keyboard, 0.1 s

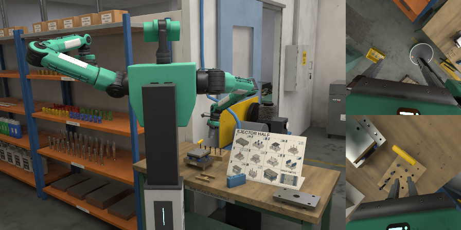R 249 624 2059, -23 97 -7, -33 -1 94, 22. L -525 130 1787, 0 100 0, 100 0 -10, 110. Base. Camera 773, -1 22 98, 100 4 0

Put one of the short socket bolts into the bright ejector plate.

R> d2 f11 w4 e1
